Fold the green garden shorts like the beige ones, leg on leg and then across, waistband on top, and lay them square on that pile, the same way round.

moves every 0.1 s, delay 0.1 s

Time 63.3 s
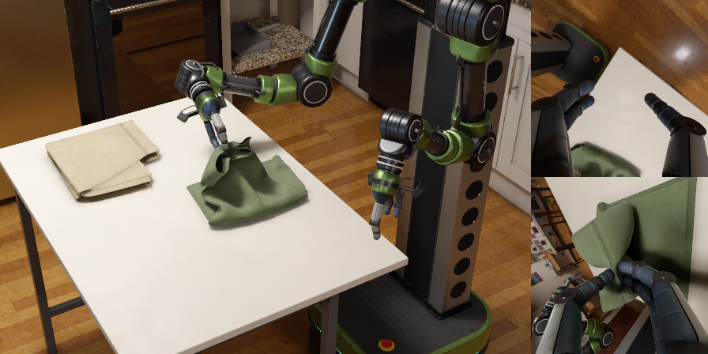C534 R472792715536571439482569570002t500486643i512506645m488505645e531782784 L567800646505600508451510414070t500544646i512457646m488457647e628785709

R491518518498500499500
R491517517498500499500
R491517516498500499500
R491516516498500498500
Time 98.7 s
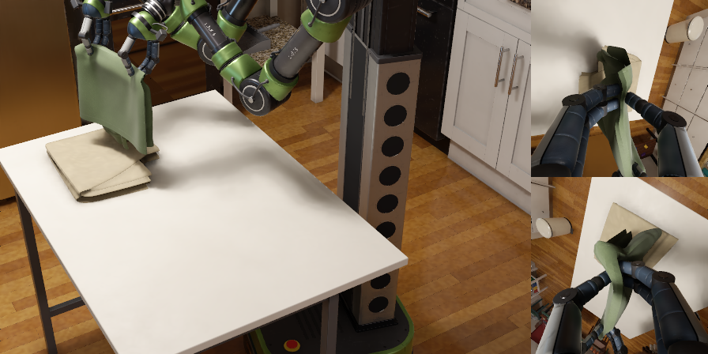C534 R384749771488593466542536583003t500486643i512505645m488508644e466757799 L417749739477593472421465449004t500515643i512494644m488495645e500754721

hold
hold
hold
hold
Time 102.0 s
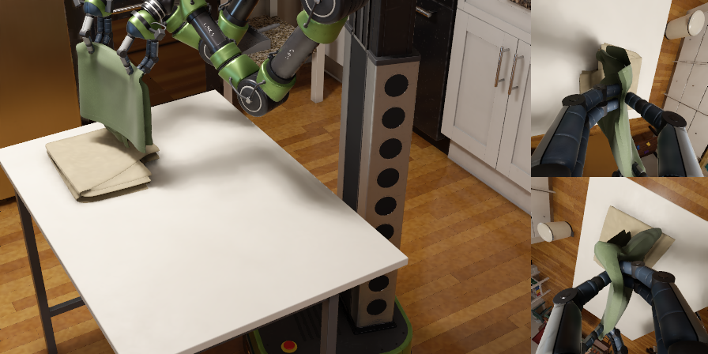C534 R385749774486593467546536581003t500486643i512505645m488508644e468758799 L416749741475593473419465452004t500515643i512494644m488495645e498754720

R518498507500506499500 L511499501501506500500
R519499507500506499500 L511498501501506500500
R520499507500506500500 L512499501500507499500
R521499508501506500500 L513499501500506500500
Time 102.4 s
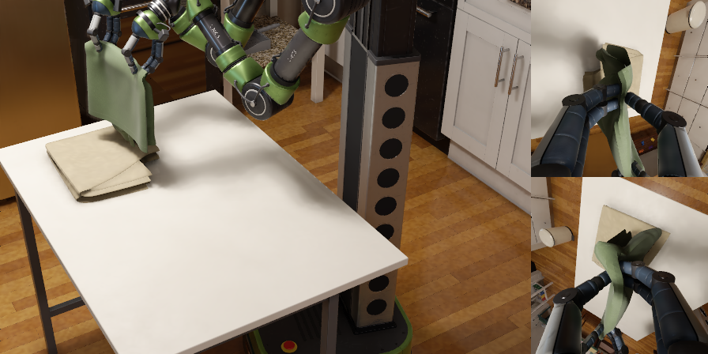C534 R390749776485593468551535579003t500486643i512505645m488508645e472760800 L419749742473593475417464457004t500515643i512494644m488495645e501756719

R521499508501507500500 L514499502500507499500
R522499509501507499500 L515499502501506500500
R523500508500506499500 L515500503501506499500
R524501509500506499500 L516502503501506499500
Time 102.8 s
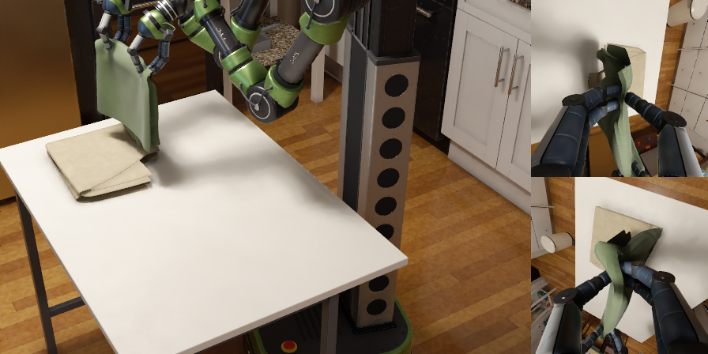C534 R397749779483594470557535575003t500486643i512505645m488508645e478763800 L423749743472593477414465464004t500515643i512494644m488495645e504758718

R525504510500506499500 L517504505500506499500
R526508510501506499500 L519508505500506499500
R524512510501505499500 L518512505501506499500
R521515507501505499500 L515516504501505499500
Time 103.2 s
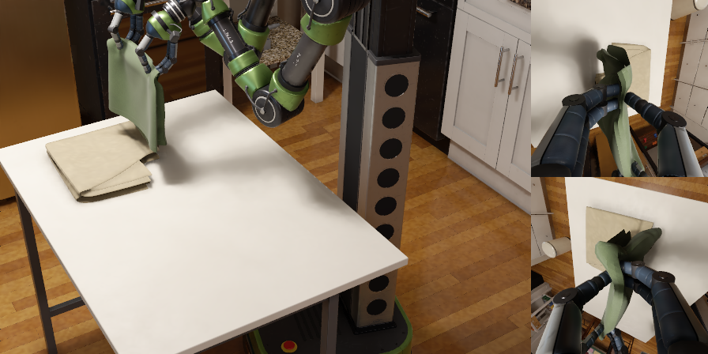C534 R404751782482594471562534571003t500486643i512505645m488508645e486765800 L428750744472594479411466469004t500515643i512494644m488495645e508760716

R512519504501504498500 L508521501501504499500
R504523500502503497500 L501524498501502498500
R497527497502501497500 L495527495502501497500
R492528494502501497500 L491528493502501497500
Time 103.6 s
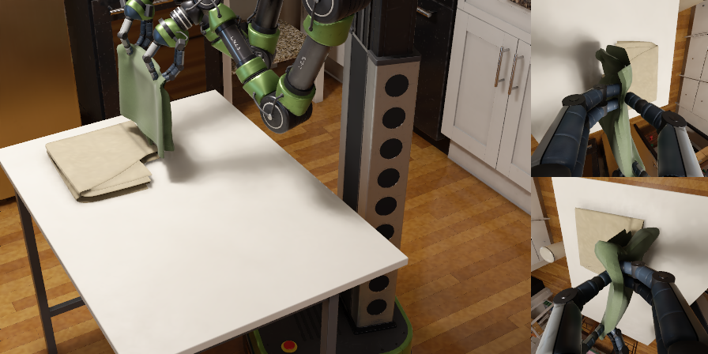C534 R409757784482595473566532568003t500486643i512505645m488508645e493767799 L431757745472594482409468473004t500515643i512494644m488495645e512762713

R489527492502500497500 L488527492502500497500
R486525490502500497500m500482491 L486525490502500497500
R483523489502500497500 L484523489502500497500
R481521487502500497500 L481522487502500497500
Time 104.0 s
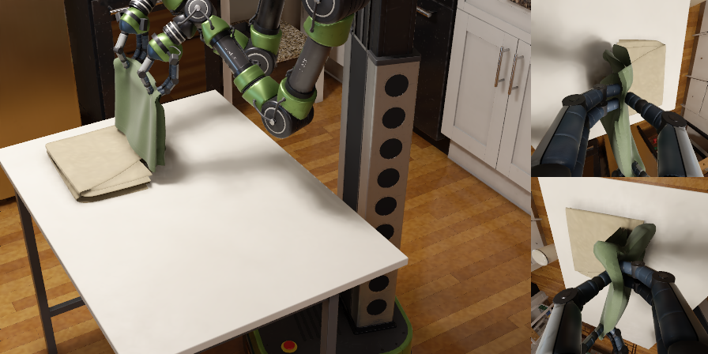C534 R406766782486596475567528568003t500486643i512505645m488508645e495768797 L427766743476596484408472473004t500515643i512494644m488495645e513763709

R479521487 L479521486502500497500
R478520486502500497500 L478520485502500498500
R478520486 L479520485502500498500t500478489
R479519486502500497500 L480520486503501497500
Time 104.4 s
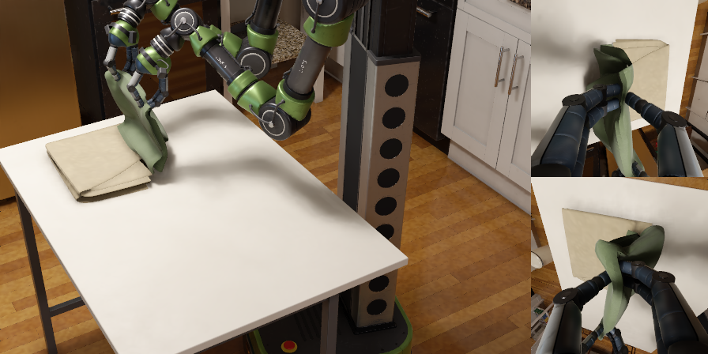C534 R399773778489597477568524569003t500486643i512506645m488507645e491767797 L420773739479597486407476472004t500515643i512494644m488495645e511763707

R480519487502501497500 L480519486503500497500
R480519487502501497500 L480519487503500497500
R481519488502500497500 L480519487502500497500
R480518488502500497500 L480519487502500497500
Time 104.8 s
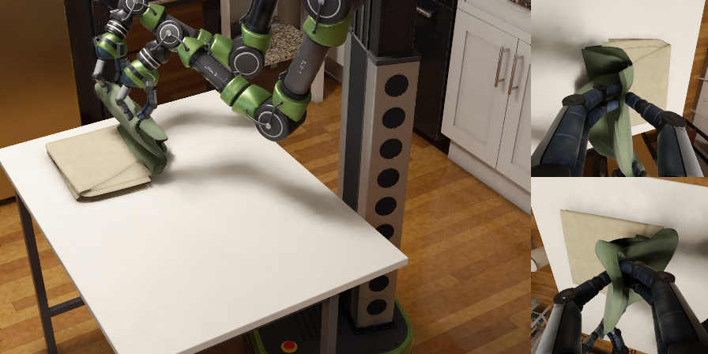C534 R392780774493598479569520569003t500486643i512506645m488507645e486766795 L413780735483598488406480472004t500514643i512494644m488495645e508763705

R481518488502500497500 L481518487502500497500
R481517488502500497500 L481517487502500497500
R482517488502500497500 L482517487502500497500
R482516488502500497500 L482516488502501497500
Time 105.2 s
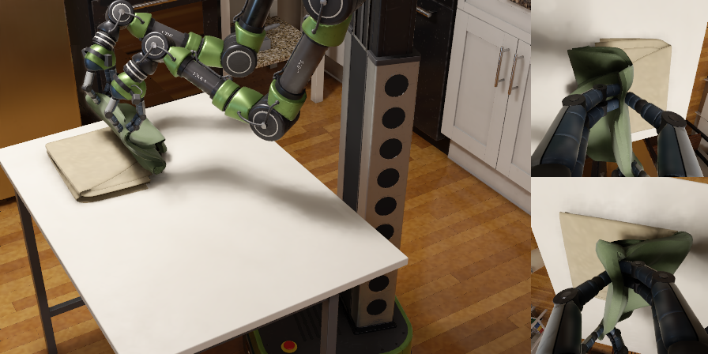C534 R385787770497598482570515570003t500486643i512506645m488507645e481764794 L407787731487599490406484471004t500514643i512494644m488495645e504761705

R483516489502501497500 L483516488502501497500
R483515489503501497500 L483515489503500497500
R484514489502500497500 L484514489503500497500
R484513490502500497500 L485514489502500497500
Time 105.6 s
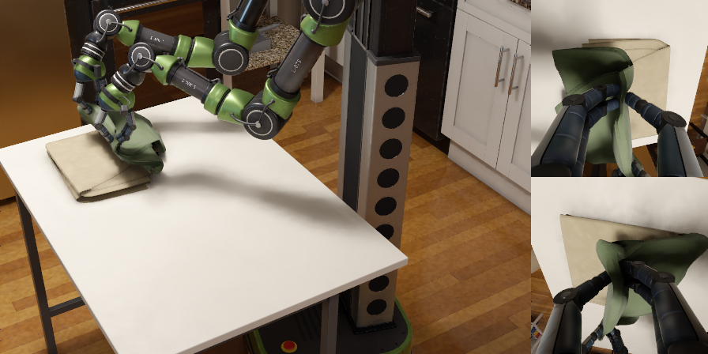C534 R380792767500599484570511570003t500486643i512506645m488507645e475761793 L401791728490599492405488471004t500514643i512494644m488494645e500760704

R485512490502500497500 L486513490502500497500
R486512491502500497500 L486512490502500497500
R487510491502500498500i500481490 L487511491502500497500
R488510492502500498500 L488510491502500498500
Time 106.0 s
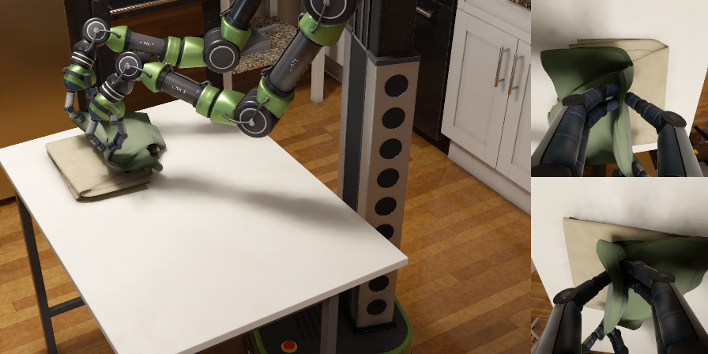C534 R374797764505599486571506570003t500486643i512506645m488507645e469758791 L395797725494600495405493471004t500514643i512494644m488494646e496758703

R489509492502500498500 L490509492501500498500
R491508493 L491508492501500498500
L494505495
R498502498
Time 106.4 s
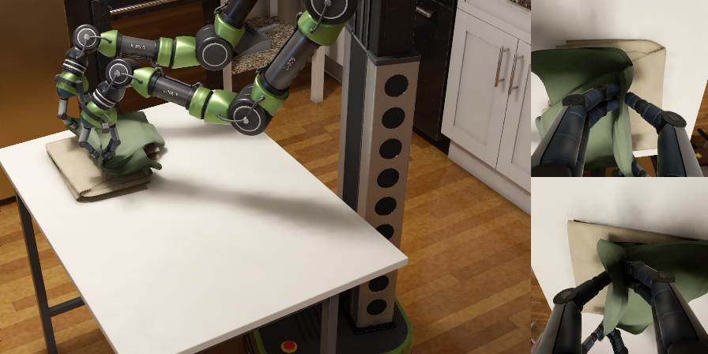C534 R370800761507599488571503571003t500486643i512506645m488507645e464756789 L391800722497600497404496471004t500514643i512493644m488494646e492756702

hold
L501499499
hold
hold
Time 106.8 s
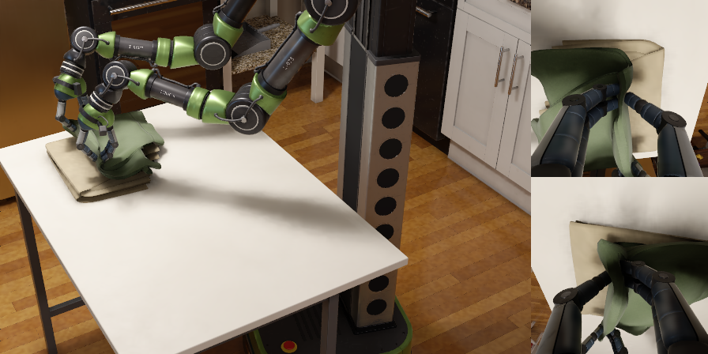C534 R369801761507599489571503571003t500486643i512506645m488507645e463755789 L390801722498600497404497471004t500514643i512493644m488494646e491755702

hold
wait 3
R499500498500501498500 L500500498501500500500
R497502497501501497500 L498502497502501499500
R495504496502501496500 L495504496502501497500
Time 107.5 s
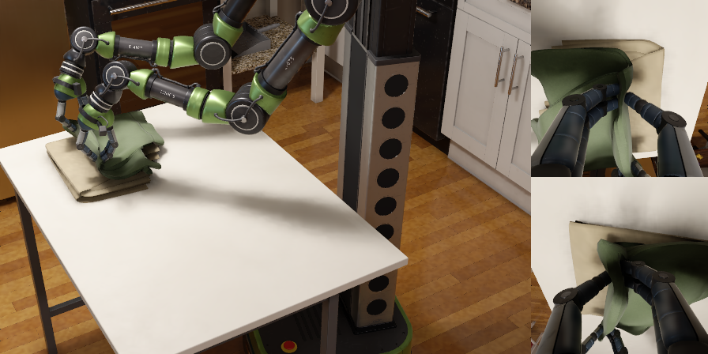C534 R369801761508599489571502570003t500486643i512506645m488507645e463755789 L390801722498600498404497471004t500514643i512493644m488494646e491755702

R494505495502500496500 L493505495502500496500
R492506495503500496500 L492506495503500496500
R491506494503500496500 L492506494503500495500
R491507494504500495500 L491506493504500495500i500518491
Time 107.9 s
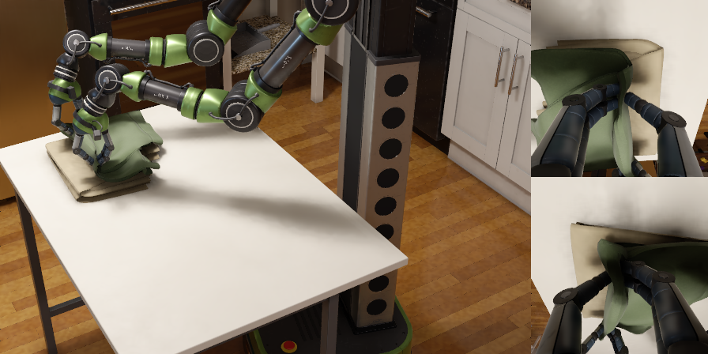C534 R367803759512599490571498570003t500486643i512506645m488507645e458752788 L388803721502600500404502471004t500514643i512493645m488494646e487753702

R490506493504500494500 L491506493504500494500
R490506493504500494500 L490507493504500494500
R490506493504500494500 L490507493504500493500
R490506493504500494500 L490506492504500493500
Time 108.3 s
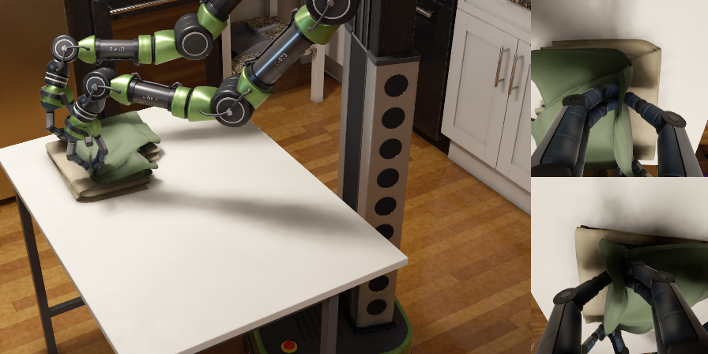C534 R363806758519598495571490570003t500486643i512506645m488507645e451746786 L385806719508600504405509471004t500514642i512493645m488494646e482749701

R490505493504500493500 L490505493504500493500
R490504493504501493500 L491505493504500493500
R491504494504500494500 L491504493504500494500
R492504494503500495500 L492504493504500494500
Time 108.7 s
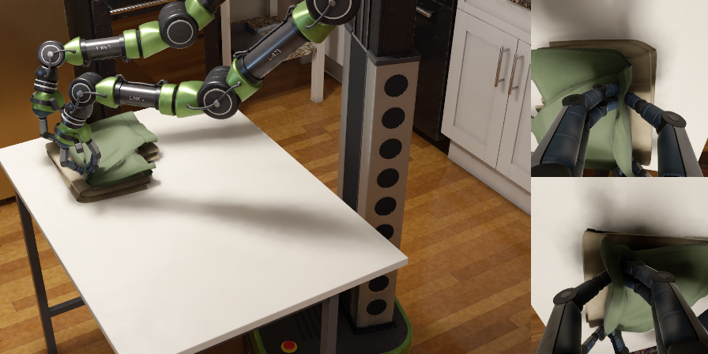C534 R359808755528596500570480569003t500486643i512506645m488507645e442736783 L381808717518598509406520472004t500514643i512493645m488494646e474743700

R495502496503500496500 L493503494504500495500
Re471451493
hold
hold
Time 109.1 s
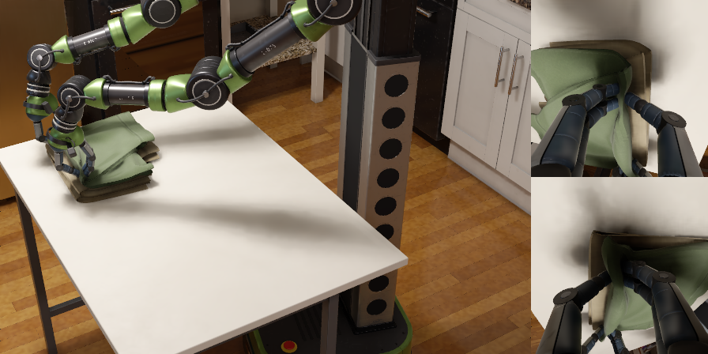C534 R357809754532595503568474568004t500486643i512507645m488507645e431720780 L379809715523596513407526473004t500514643i512493645m488494646e467736699

hold
hold
hold
R503498500
Re500500500
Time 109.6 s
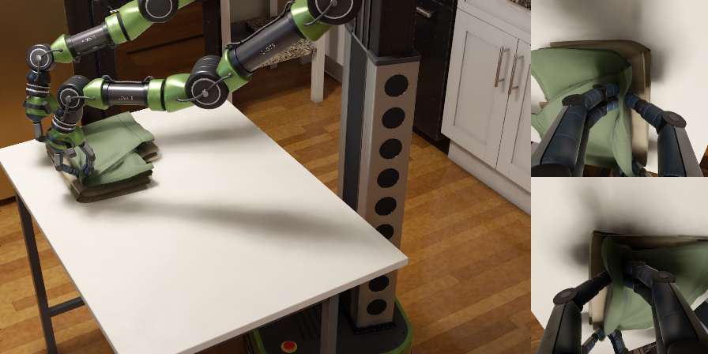C534 R357809754533595503568474568004t500486643i512506645m488507645e429716779 L379809715523596513407526473004t500514643i512493645m488494646e467736699

R503499500500500500500e498496500 Le499499500
hold
hold
hold
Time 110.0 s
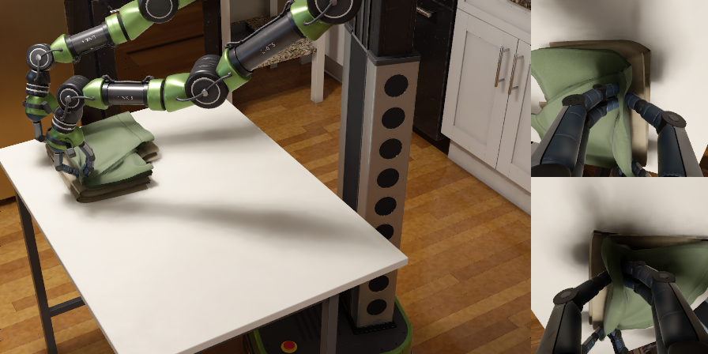C534 R357809754533594503568474568003t500486643i512506645m488507645e429716779 L379809715523596513407526473004t500514643i512493645m488494646e467735699

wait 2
R503500500t500515493i500488494m500490495 Lt500485493i500511494m500512493
R503500500499500501500t500493501i500512501m500513502e506513502 L502500499t500507501i500487501m500487501
R503499500t500471503i500535502m500532503 L502499499499500501500t500529503i500468503m500466502
R503498501499500502500t500465503m500539502 L502499499499500502500t500535503i500461502m500459501
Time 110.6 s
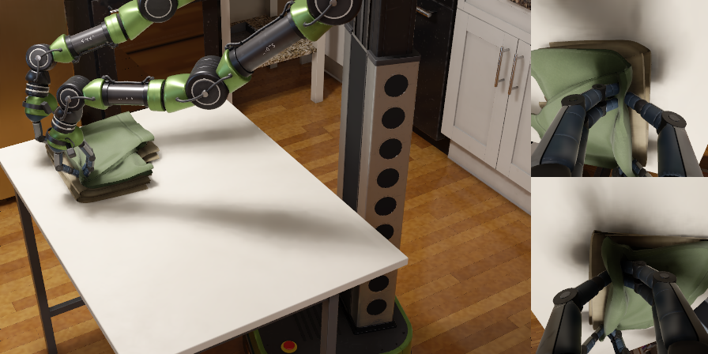C534 R357809754533595503568474568006t500485643i512508645m488509645e429716779 L379809715523596513407526473006t500515643i512491645m488492645e467736699

Rt500471501i500537499 L501497500t500530501i500467500
R504497500499500502500i500528497 L501497500499500502500t500513500i500484499m500484499
R503496499498500502500t500496499i500513498 L501497499499500503500
R502496499498500503500i500501500 L501497499498500503500t500499500
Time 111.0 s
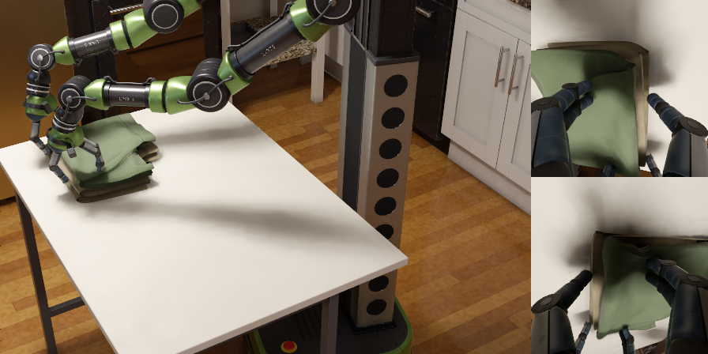C534 R357809754531595502569476569079t500451646i512549646m488546647e433724780 L379808715522597512407524472079t500549645i512453647m488454647e468737699

R503496500t500501500i500495501 L500497499498500503500
R502495500499500503500i500495501 L500496499
R502495500499500503500 L501496499499500503500
R502495499498500503500 L501496499499500503500
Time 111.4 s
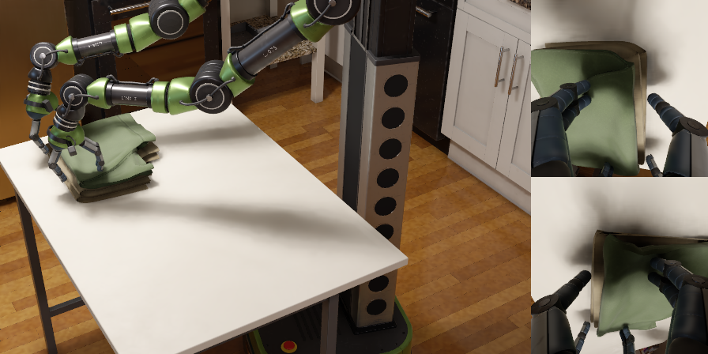C534 R357808754528596500569479569080t500451645i512549646m488548647e436729781 L378808715519598510406521472080t500549646i512452647m488452647e470739699

R502496499498500503500 L502496500498500503500
R502495499 L501495500498500503500
R502496500499500502500 L502496500
R503496500498500503500 L502496499499500503500
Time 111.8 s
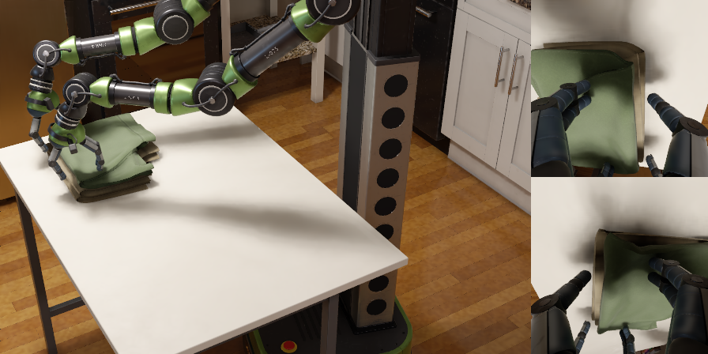C534 R357807754525597498570483569080t500451645i512548647m488548647e439733782 L378807715515598508406517472080t500549645i512452647m488452647e471741700

R502496500 L502496499499500503500
R502496500498500503500 L502496499498500503500
R502495500499500503500 L502496500498500503500
R502495500499500503500 L502496500
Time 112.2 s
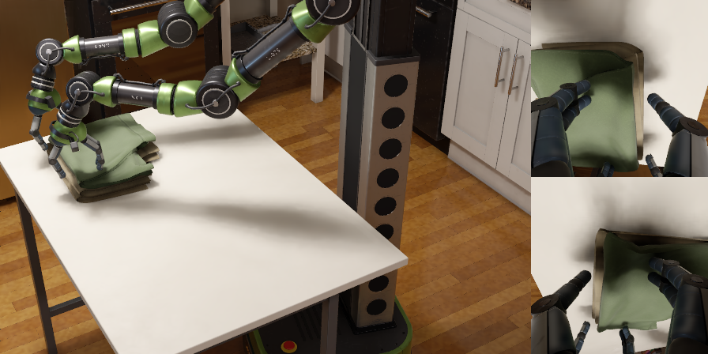C534 R357806754523597497570486570080t500451645i512548647m488548647e442736783 L378806715512599507405514471080t500549645i512452647m488452647e473742700

R502496499498500503500 L502496500499500503500
R502496499 L501496500499500503500
R502496499498500502500 L501496500
R502496500499500502500 L501497500499500502500
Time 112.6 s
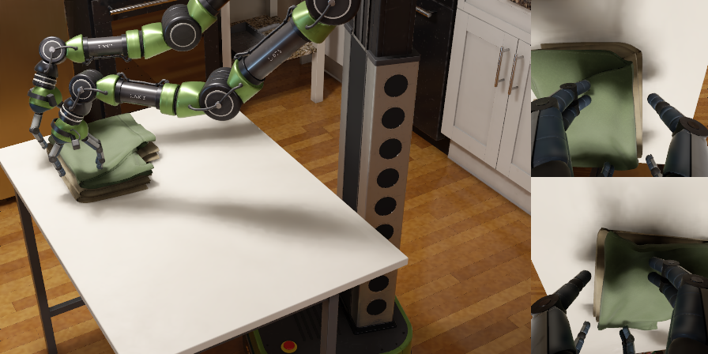C534 R357805754519598495571490570080t500451645i512548647m488548647e444738783 L378805715509599505405511471080t500549645i512452647m488452647e475744700

hold
hold
hold
hold
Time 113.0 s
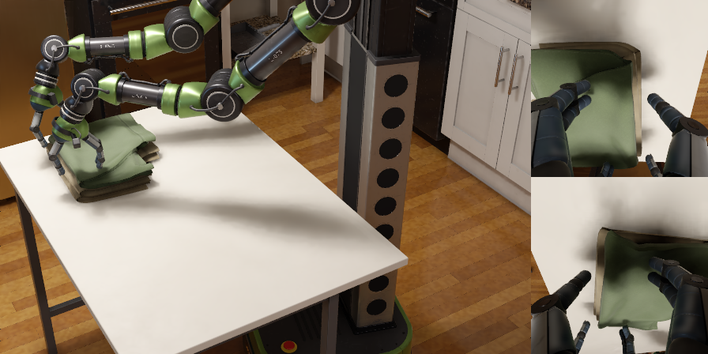C534 R357804754518598494571492570080t500451645i512548647m488548647e445740784 L378804715508600504405509471080t500549645i512452647m488452647e476745700

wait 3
R502499499
hold
hold
R503491500t500492500i500508500m500508500 L503491499t500509500i500491500m500491500
R503484501499500501500t500483500i500517500m500517500 L504484499499499501500t500517500i500483500m500483500
R505476502499500502500t500478500i500521500m500521500 L507476499499498502500t500523500i500479500m500479500
R507473502498499503500t500482500i500519499m500519499 L509473499498497503500t500519499i500482499m500482499
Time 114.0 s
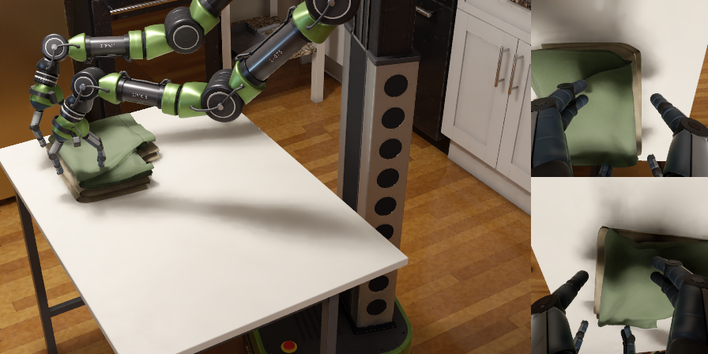C534 R357802754518598494571492570094t500443646i512555647m488555647e446740784 L378802715508600504405509471096t500557646i512444647m488444647e476745700

R509472503 L511471499498497503500t500511499m500489499
R511472503498499503500t500496500i500505500 L513471499498496503500t500504500
R514473505498499503500m500501500 L516473498498496503500
R517474506498499503500 L520474498498496503500
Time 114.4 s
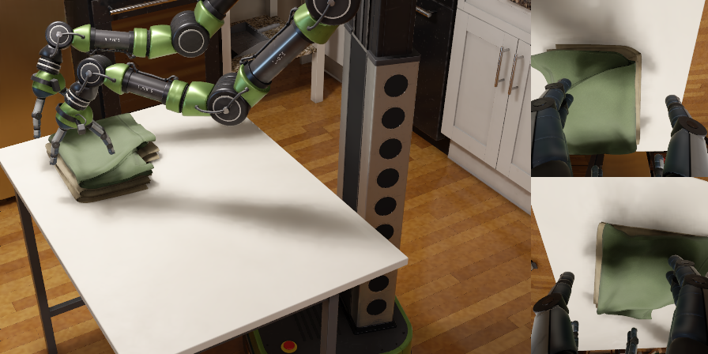C534 R359794755515599492571495571126t500425645i512574646m488574646e449744785 L381794714504600502406505468127t500575645i512427646m488426646e480748700

R522474508498499503500 L526476498498496503500
R527475510498498503500 L531476499498496503500
R533476512498498503500 L537478499498495503500
R538478514497498503500 L541479499498495503500
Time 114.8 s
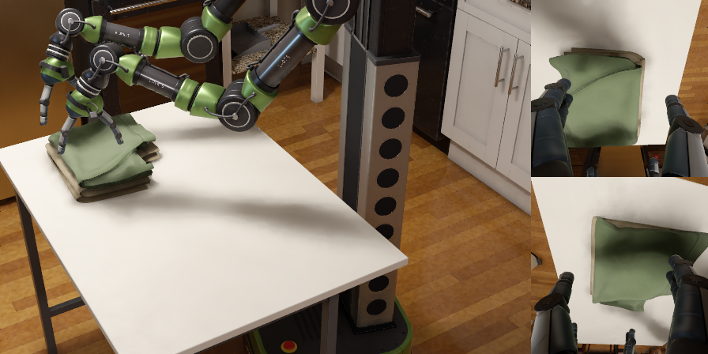C534 R365785757511599490570500572126t500425646i512575647m488574646e455749787 L388786714500600500407500463127t500575646i512426646m488426646e486752700

R541479515497499503500 L544480499498495504500
R542481515497499503500 L546482499498495504500
R541483515498499503500 L546484499498495504500
R540486515498498503500 L545486499498495503500
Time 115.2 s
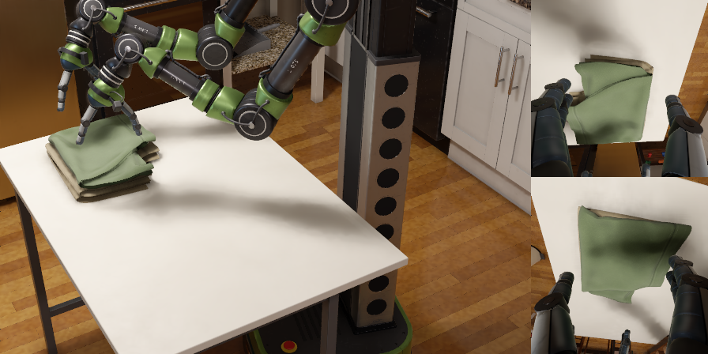C534 R377779762507599486569505573126t500425646i512574647m488574646e466756790 L402779714495600498409495458127t500575646i512426646m488426646e496759700

R540488515498498503500 L544487499497495503500
R539489515497498503500 L543488499497495503500
R538489514497498503500 L542489499498495503500
R538490514497499503500 L542490499498495503500
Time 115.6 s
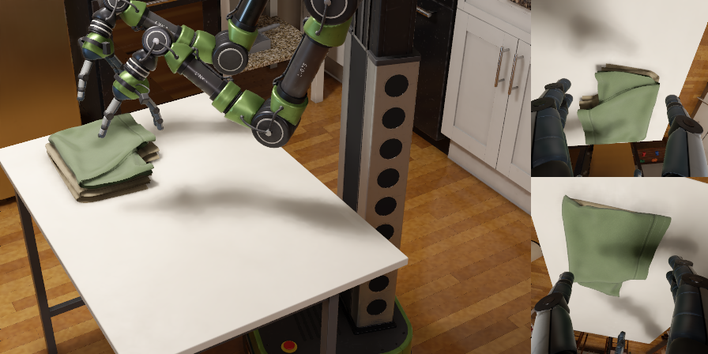C534 R390774767503599484567510574126t500425646i512574647m488574646e476762793 L416775714491599495412490453127t500575646i512426646m488426646e507763699

R537491513498499503500 L541491499498496503500
R536492513498499503500 L539492499498496503500
R534493513498498503500 L538493499498496503500
R533494513498498503500 L536494500498496503500
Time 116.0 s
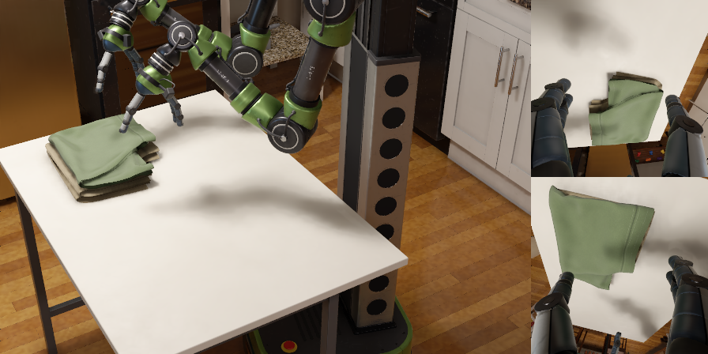C534 R400772771500598481566514574126t500425646i512574647m488574646e487765795 L427772713488599492415486450127t500575646i512426646m488426646e517766697

R531496512 L534495500498496503500
R529497511498499502500 L531496500498497503500
R526498509498499502500 L528497500499497502500
R523498508 L525498499499497501500
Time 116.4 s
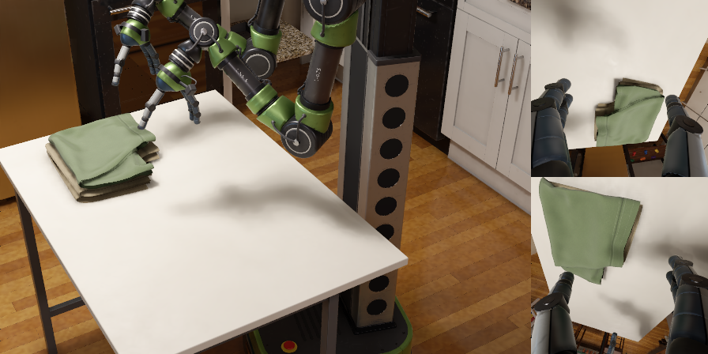C534 R412770776496598479564519575126t500425646i512574647m488574646e496768796 L440770713484598489418481446127t500575646i512426646m488426646e525768695

R516499505 L517499500499498501500
R508499503500500501500
hold
hold
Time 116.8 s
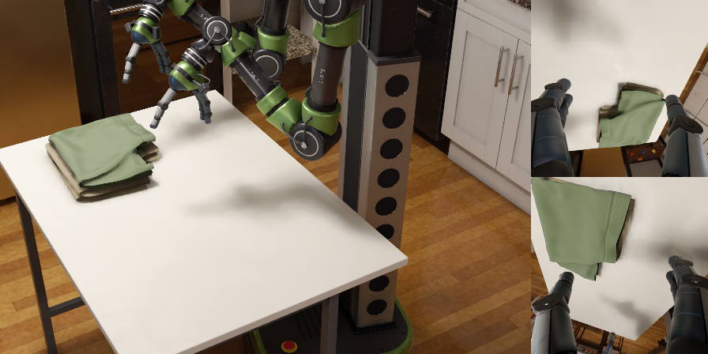C534 R417770778495597478563521575126t500425646i512574647m488574646e501768796 L446769713483598488420479444127t500575646i512426646m488426646e529768693

hold
hold
hold
hold
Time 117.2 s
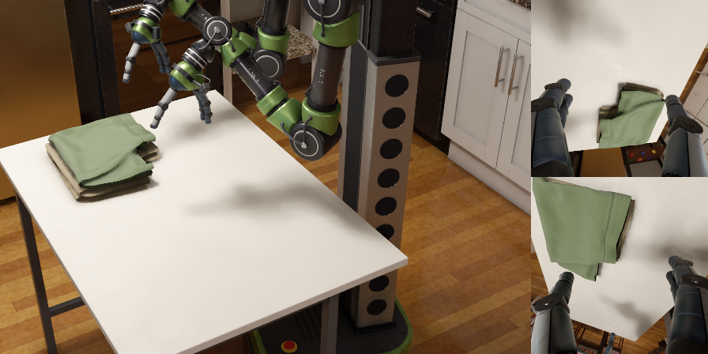C534 R417770778495597478563521575126t500425646i512574647m488574646e502768796 L446770713483598488420479444127t500575646i512426646m488426646e529768693

L501500500
hold
hold
hold
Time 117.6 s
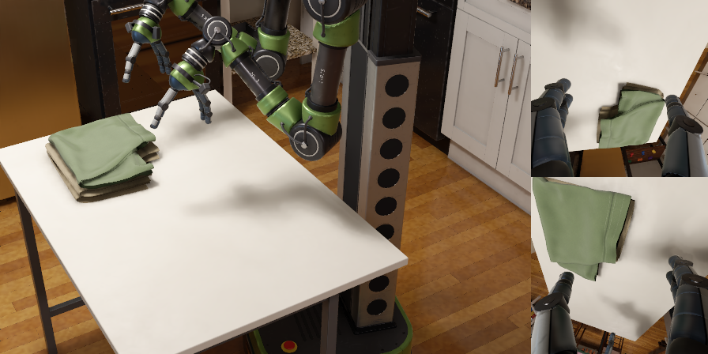C534 R417770778495597478563521575126t500425646i512574647m488574646e502768796 L446770713483598488420479444127t500575646i512426646m488426646e529768693

L501499500
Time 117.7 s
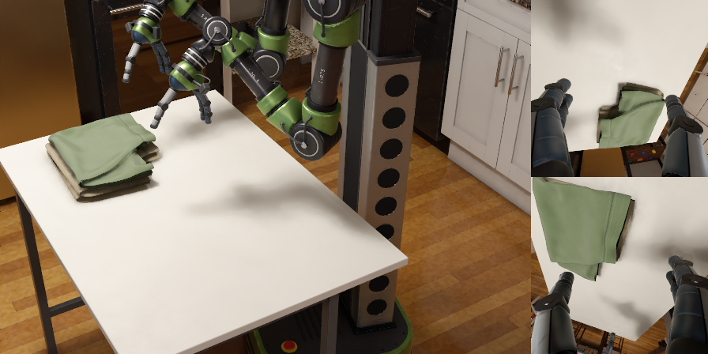C534 R417770778495597478563521575126t500425646i512574647m488574646e502768796 L446770714483598488420479444127t500575646i512426646m488426646e529768693

done
